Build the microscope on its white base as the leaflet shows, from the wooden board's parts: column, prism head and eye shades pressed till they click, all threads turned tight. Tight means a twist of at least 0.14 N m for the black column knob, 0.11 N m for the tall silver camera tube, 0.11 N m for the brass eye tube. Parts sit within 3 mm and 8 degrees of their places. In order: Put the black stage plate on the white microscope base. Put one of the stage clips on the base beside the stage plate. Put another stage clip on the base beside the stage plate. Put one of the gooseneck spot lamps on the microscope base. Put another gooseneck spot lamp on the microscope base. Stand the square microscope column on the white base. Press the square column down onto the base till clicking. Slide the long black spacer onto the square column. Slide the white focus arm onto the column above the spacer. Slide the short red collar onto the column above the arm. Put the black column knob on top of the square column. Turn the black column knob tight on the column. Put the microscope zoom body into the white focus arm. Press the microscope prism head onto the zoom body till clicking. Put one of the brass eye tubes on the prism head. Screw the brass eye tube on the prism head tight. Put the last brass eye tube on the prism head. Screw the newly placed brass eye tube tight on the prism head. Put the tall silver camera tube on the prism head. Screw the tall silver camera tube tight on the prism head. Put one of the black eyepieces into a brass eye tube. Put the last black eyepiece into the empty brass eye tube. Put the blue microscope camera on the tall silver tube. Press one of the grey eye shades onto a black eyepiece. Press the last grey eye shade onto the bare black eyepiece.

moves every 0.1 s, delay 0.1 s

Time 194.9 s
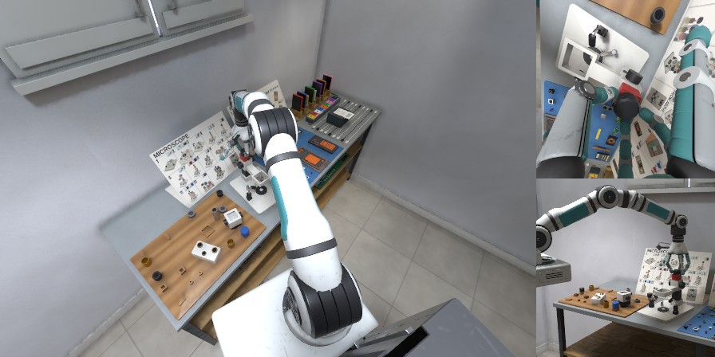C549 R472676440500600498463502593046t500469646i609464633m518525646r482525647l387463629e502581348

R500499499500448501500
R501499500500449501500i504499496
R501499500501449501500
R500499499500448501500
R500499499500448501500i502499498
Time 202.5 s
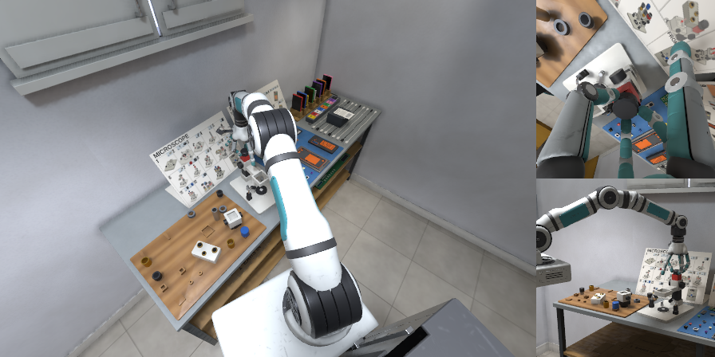C549 R472677440501600498571501570041t500471646i596469642m519521646r484523646l409471644e501581349

Rt500497500i510497492r497503500l487496491
R500497499t500499501i505498496m501502501r498502501l490496492
R500490499t500496501i504499497m503504501r496504501l491497493
R500483498501498500500t500492500i504499497m505507500r495507500
R500479493501494500500t500490500i504499497m506509500r493509500l497499497
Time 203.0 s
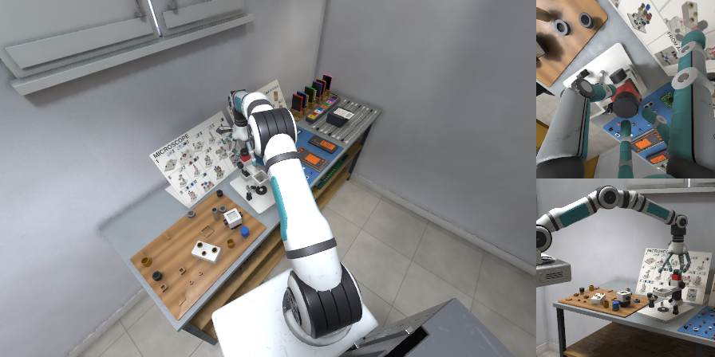C549 R472675440501600498571501570056t500464647i606465635m521529647r479529647l391465632e501581348

R499480486500490500500t500491500i504498496m505508500r494508500
R497486477500486500500i504498496l499500499
R495493469500483500500l498499498
R495499464500482500500m501501500l498499498
R495504462500482500500l496499496
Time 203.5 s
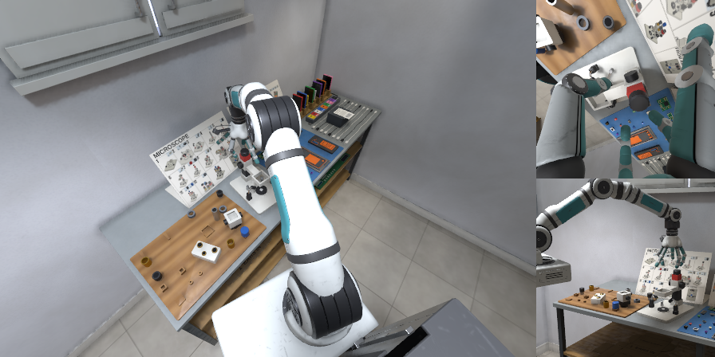C549 R470667431501600499555500583079t500452647i611464631m528538647r472539647l390464632e502569341

R495508462500482500500
R494510463500482500500
R494511464500481500500
R495512464499481500500
R495513464499482500500
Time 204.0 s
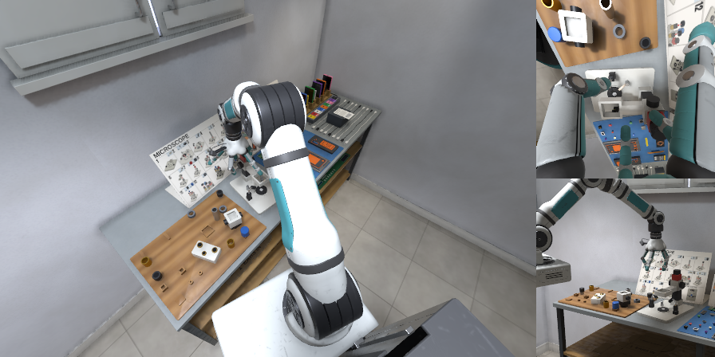C549 R467672411501600500524499597080t500452647i611464631m528539647r472539647l389464631e501557330

R496514465500482501500
R495514465500482501500
R495515465500482500500
R495516466500481500500
R496517466500481501500i502500498
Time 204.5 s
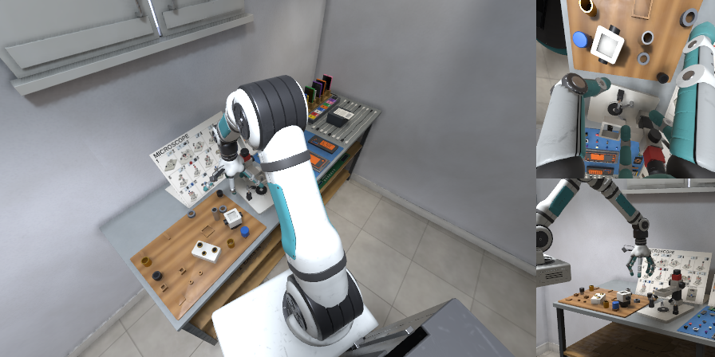C549 R463680392501600501489500599080t500452647i611464631m528539647r472539647l389464631e500552323

R496518467499482501500
R496519468499482500500
R496519472500483500500i503499497
R497518476500486501500
R499516485500490501500
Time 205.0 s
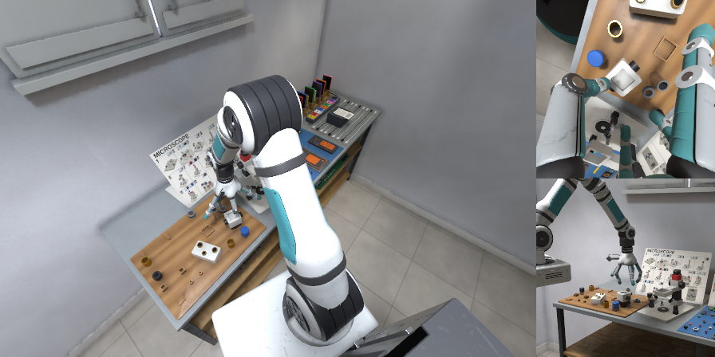C549 R461690376500600500456500590080t500452647i611464631m528539647r472539647l389464631e497550319

R500513493500494500500
R501507497
hold
hold
hold
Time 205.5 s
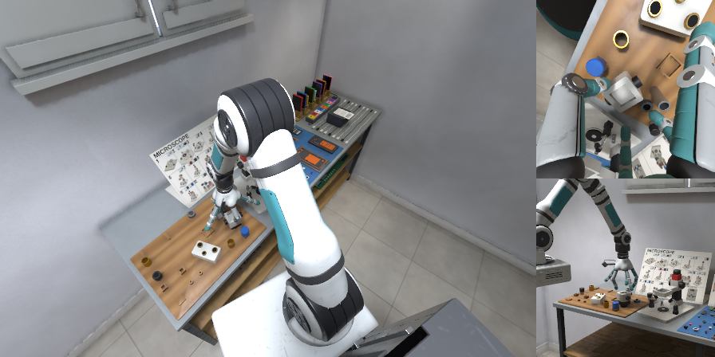C549 R460696371500600500447500585080t500452647i612464630m528539647r472539647l389464631e494552320

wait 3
R502500500
hold
hold
R501499500
hold
R501500500
R502506501
R503512501
